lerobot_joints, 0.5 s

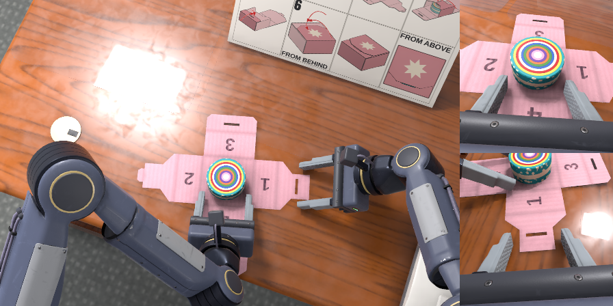R joints 39 58 38 76 -5 67 73, 527 -185 17, -11 76 -64, 99 14 0, 64. L joints -18 68 34 114 59 -85 137, 464 -46 18, 81 12 -57, 15 -99 0, 75. Torso joints 404. Base. Camera 139 -130 1294, 31 7 -95, 22 -97 0
{"right_j1.pos": 38.9, "right_j2.pos": 57.6, "right_j3.pos": 38.4, "right_j4.pos": 75.9, "right_j5.pos": -4.8, "right_j6.pos": 66.9, "right_j7.pos": 73.2, "right_grip.pos": 58, "left_j1.pos": -18.4, "left_j2.pos": 67.8, "left_j3.pos": 33.8, "left_j4.pos": 113.9, "left_j5.pos": 58.9, "left_j6.pos": -85.2, "left_j7.pos": 137.3, "left_grip.pos": 68, "t1.pos": 403.5, "forward.pos": 0.0, "left.pos": 0.0, "turn_left.pos": 0.0}

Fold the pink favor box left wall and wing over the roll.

{"right_j1.pos": 39.0, "right_j2.pos": 57.9, "right_j3.pos": 38.3, "right_j4.pos": 75.8, "right_j5.pos": -4.8, "right_j6.pos": 66.9, "right_j7.pos": 73.1, "right_grip.pos": 32, "left_j1.pos": -18.3, "left_j2.pos": 68.2, "left_j3.pos": 33.6, "left_j4.pos": 113.8, "left_j5.pos": 58.7, "left_j6.pos": -85.0, "left_j7.pos": 137.6, "left_grip.pos": 68, "t1.pos": 403.3, "forward.pos": 0.0, "left.pos": 0.1, "turn_left.pos": 0.0}
